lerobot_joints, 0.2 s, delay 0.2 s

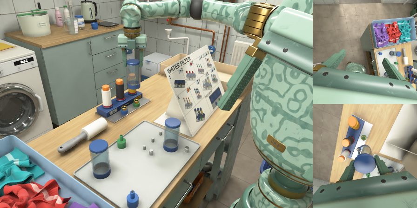R joints 106 88 -103 91 -125 109 -98, 368 -570 243, -2 0 -100, -91 41 1, 56. L joints 123 46 -93 113 128 -103 109, 466 176 443, 41 -7 -91, 13 -98 13, 110. Torso joints 418. Base. Camera 670 315 598, -37 -78 -51, -91 41 3
{"right_j1.pos": 105.5, "right_j2.pos": 88.3, "right_j3.pos": -103.3, "right_j4.pos": 91.0, "right_j5.pos": -124.8, "right_j6.pos": 108.6, "right_j7.pos": -97.8, "right_grip.pos": 51, "left_j1.pos": 123.5, "left_j2.pos": 45.8, "left_j3.pos": -93.0, "left_j4.pos": 112.7, "left_j5.pos": 127.5, "left_j6.pos": -103.3, "left_j7.pos": 108.8, "left_grip.pos": 100, "t1.pos": 417.7, "forward.pos": 0.0, "left.pos": 0.0, "turn_left.pos": 0.0}

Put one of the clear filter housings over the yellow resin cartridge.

{"right_j1.pos": 105.9, "right_j2.pos": 89.7, "right_j3.pos": -99.0, "right_j4.pos": 73.7, "right_j5.pos": -129.9, "right_j6.pos": 114.9, "right_j7.pos": -119.9, "right_grip.pos": 46, "left_j1.pos": 123.5, "left_j2.pos": 45.7, "left_j3.pos": -93.0, "left_j4.pos": 112.7, "left_j5.pos": 127.5, "left_j6.pos": -103.3, "left_j7.pos": 108.8, "left_grip.pos": 100, "t1.pos": 417.8, "forward.pos": 0.0, "left.pos": 0.0, "turn_left.pos": 0.0}
